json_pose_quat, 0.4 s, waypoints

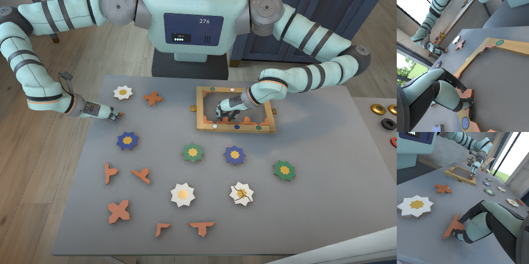R 379 -256 873, -40 9 -91, 22 98 0, 7, tips 12 26 104, 14 53 105, 6 38 53. L 382 114 881, 0 0 -100, 3 100 0, 10, tips 13 -24 104, 13 -55 105, 6 -38 52. Base. Camera 843 -25 1482, -56 7 -83, 1 100 7
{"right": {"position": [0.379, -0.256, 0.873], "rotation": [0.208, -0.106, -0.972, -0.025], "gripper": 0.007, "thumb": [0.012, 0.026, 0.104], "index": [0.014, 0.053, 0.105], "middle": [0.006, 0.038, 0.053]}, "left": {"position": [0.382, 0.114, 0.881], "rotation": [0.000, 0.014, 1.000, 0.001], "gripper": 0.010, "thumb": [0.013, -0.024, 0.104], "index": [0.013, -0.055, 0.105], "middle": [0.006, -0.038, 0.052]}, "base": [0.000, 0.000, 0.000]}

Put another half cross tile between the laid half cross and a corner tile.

{"right": {"gripper": 0.000, "thumb": [0.014, 0.035, 0.101], "index": [0.014, 0.046, 0.102]}, "left": {"position": [0.380, 0.113, 0.882], "gripper": 0.014, "thumb": [0.013, -0.021, 0.104], "index": [0.013, -0.058, 0.105], "middle": [0.006, -0.038, 0.054]}}
